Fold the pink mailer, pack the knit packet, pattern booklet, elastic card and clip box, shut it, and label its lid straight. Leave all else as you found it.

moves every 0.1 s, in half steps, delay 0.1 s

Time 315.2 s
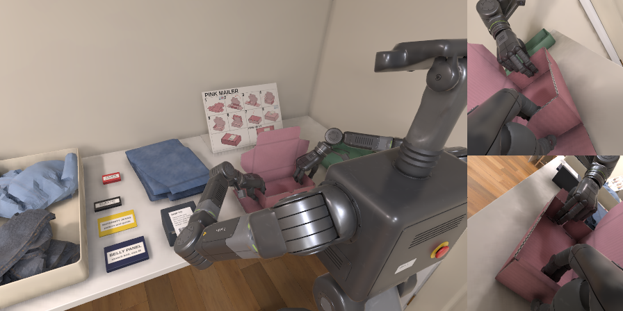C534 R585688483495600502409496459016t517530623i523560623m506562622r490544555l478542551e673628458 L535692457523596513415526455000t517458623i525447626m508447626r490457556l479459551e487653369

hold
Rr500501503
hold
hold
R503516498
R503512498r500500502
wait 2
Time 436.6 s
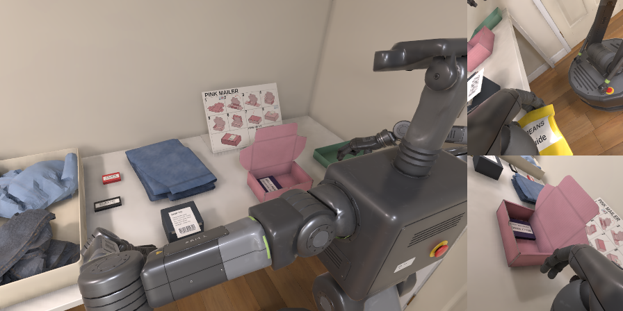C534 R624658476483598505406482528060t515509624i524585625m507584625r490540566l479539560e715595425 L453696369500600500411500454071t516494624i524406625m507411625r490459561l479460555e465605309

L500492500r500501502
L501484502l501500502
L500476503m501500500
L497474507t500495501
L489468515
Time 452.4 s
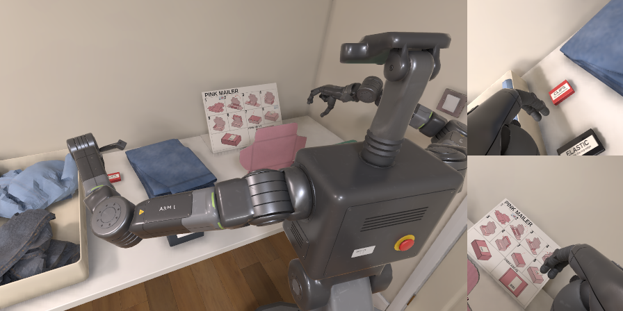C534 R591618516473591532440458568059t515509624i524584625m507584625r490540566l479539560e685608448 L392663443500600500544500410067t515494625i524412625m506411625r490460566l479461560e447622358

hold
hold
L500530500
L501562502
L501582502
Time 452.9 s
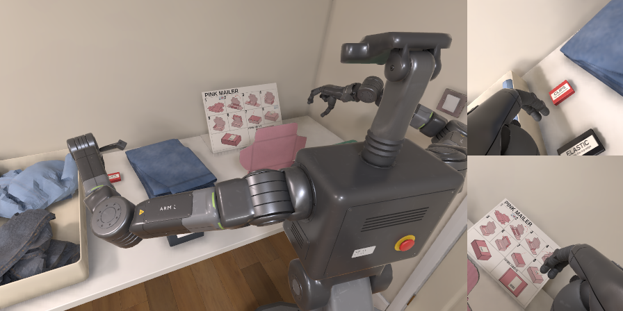C534 R591618516472591532441458568059t515509624i524584625m507584625r490540566l479539560e685608448 L392663442500600500544500410067t515494625i524412625m506411625r490460566l479461560e447623358

L500576500
L500550500
hold
L502498499
hold
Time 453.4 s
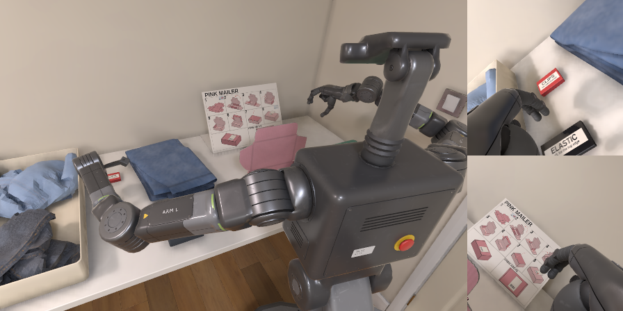C534 R591618516473591532441458568059t515509624i524584625m507584625r490540566l479539560e685608448 L392679443500600500544500410067t515494625i524412625m506411625r490460566l479461560e449629360

hold
L499540498
L499576498
L502578499
L500542500
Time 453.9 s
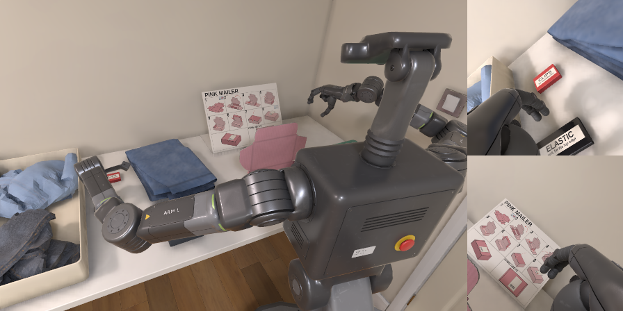C534 R591618516472591532441458568059t515509624i524584625m507584625r490540566l479539560e685608448 L392686443500600500544500410067t515494625i524412625m506411625r490460566l479461560e450631361

L502520499
L502514499
hold
hold
L502500499500502500500
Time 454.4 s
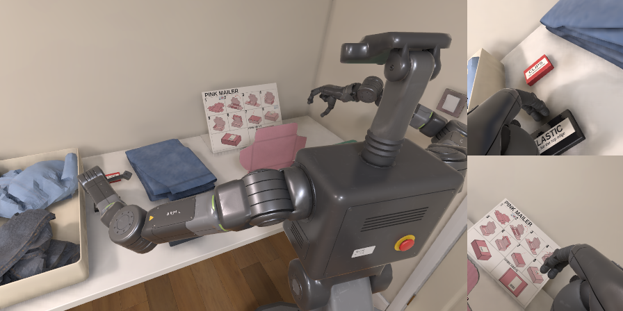C534 R591618516472591532441458568059t515509624i524584625m507584625r490540566l479539560e685608448 L391693443500600500544500410067t515494625i524412625m506412625r490460566l479461560e452634363

hold
hold
Lt499501499
Lt500497499i500505500m500505500
Lt500496500
Lt500494500i500505500
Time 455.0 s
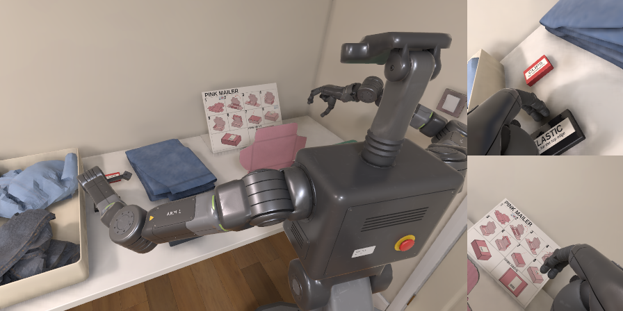C534 R591618516472591532441458568059t515509624i524584625m507584625r490540566l479539560e685608448 L391693443500600500543500410064t515493624i524414625m506413625r490460566l479461560e452634363

Lt500494500i500505500m500505500
Li500505500m500505500
Lt500495500i500505500m500505500
Lt500496500i500505500m500505500
Lt500496500i500505500m500505500
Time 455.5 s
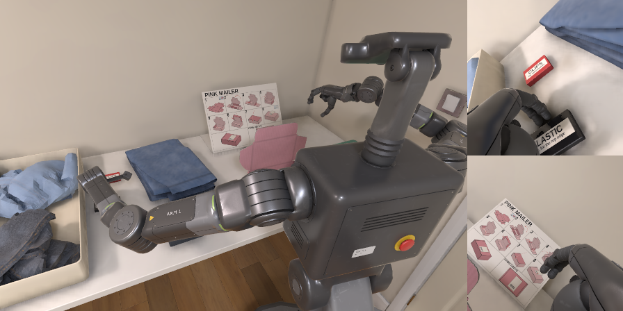C534 R591618516472591532441458568059t515509624i524584625m507584625r490540566l479539560e685608448 L391693443500600500543500410052t515487624i524419625m506420625r490460566l479461560e452634363

Lt500496500i500505500m500505500
Lt500496500i500505500m500504500
Lt500496500i500505500m500504500
Lt500501500i500505500m501500500
Li500506500m500499500
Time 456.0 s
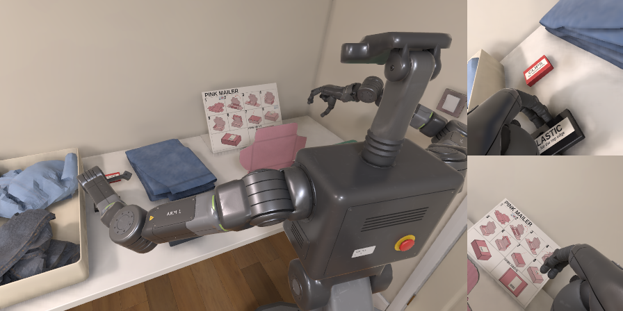C534 R591618516472591532441458568059t515509624i524584625m507584625r490540566l479539560e685608448 L391693443500600500543500410043t515484624i524425626m506426625r490460566l479461560e452634363

Li500506500
Li500506500
Lt500495500i499502500m500502500
Lt501489499i499503499m500504499r500500498l500500498
Lt501486498i499505498m500506498r500500497l501500497
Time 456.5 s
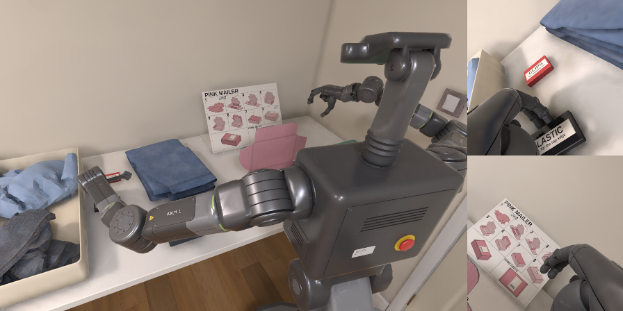C534 R591618516472591532441458568059t515509624i524584625m507584625r490540566l479539560e685608448 L391693443500600500543501410043t515485624i524428626m506426625r490460566l479461560e452634363

hold
Lt501488498i499508498m500506499r500500497l501499497
Li499508499r500500497
Ll500500498
Lm500505499r500500497l500500498
L502492499
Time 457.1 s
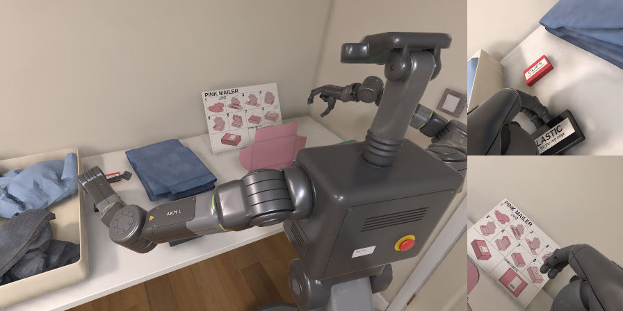C534 R591618516472591532441458568059t515509624i524584625m507584625r490540566l479539560e685608448 L391693443500600500543500410040t515483624i524427625m506427625r490460561l479460555e452634363

L502456499r500499497l500499498
L502412499
L502388496
L505394494r499499499l500499498
L515412487500510500500
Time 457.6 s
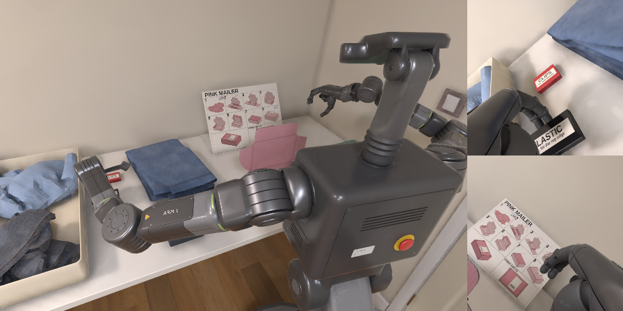C534 R591618516473591532441458568059t515509624i524584625m507584625r490540566l479539560e685608448 L391680443500600500543500410040t515483624i524427626m506427625r491459557l479459552e449630360

L524434478500520500500
L535456463500532500500r500499499
L542470453502538499500
L547480449500542497500e494460436
L549488448499542498500e496460442
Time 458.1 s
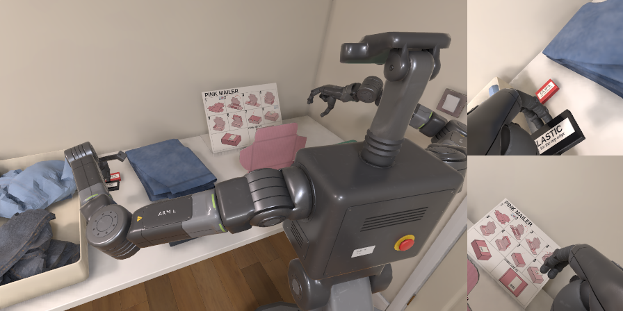C534 R591618516472591532441458568059t515509624i524584625m507584625r490540566l479539560e685608448 L397666436499600500526500404040t515483624i524427626m506427625r490458556l478458551e447622349

L553490450500542500500
L558492454500542500500
L565490464500540500500
L572492474499538498500
L582494491499530498500
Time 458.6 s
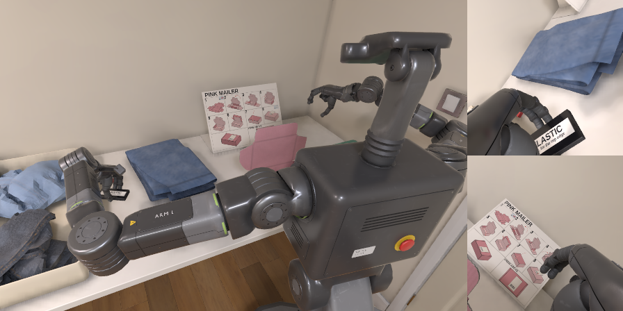C534 R591618516472591532441458568059t515509624i524584625m507584625r490540566l479539560e685608448 L410664426499600500492500400040t515483624i524427626m506427625r490458556l478458551e447614336

L589496508499520498500
L603494520500514500500
L613494528500514500500
L617494530502514499500e497490502
L618496532500516497500
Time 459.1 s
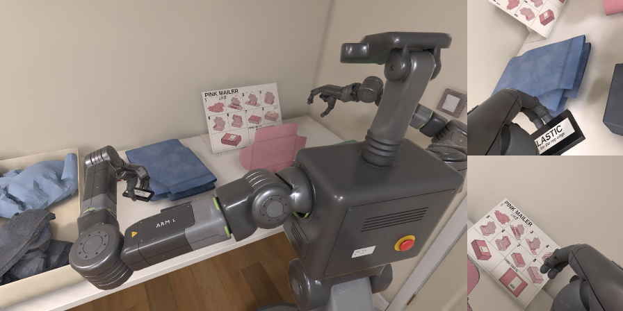C534 R591618516473591532441458568059t515509624i524584625m507584625r490540566l479539560e685608448 L433663428499600500474500404040t515483624i524427626m506427625r490458556l478458551e449618332

L617496530499516498500
L617494530500514500500
L614494529502514499500e493504532
L617494530502514499500e503554539
L616496533502514499500e511582554
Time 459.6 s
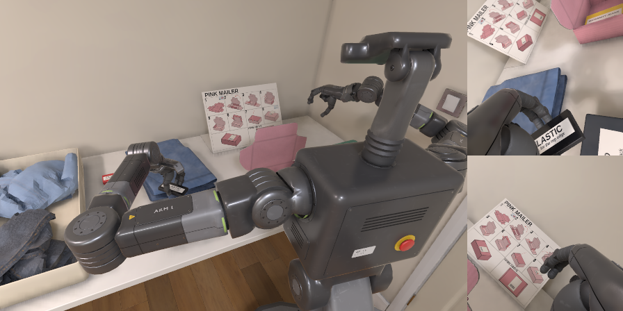C534 R591618516473591532441458568059t515509624i524584625m507584625r490540566l479539560e685608448 L461662435499600499462499408040t515483624i524428626m506427625r490458556l478458551e446611337

L616494533500514500500
L618496532500516500500
L617494530502516499500
L617496530502514499500
L617496530502514499500
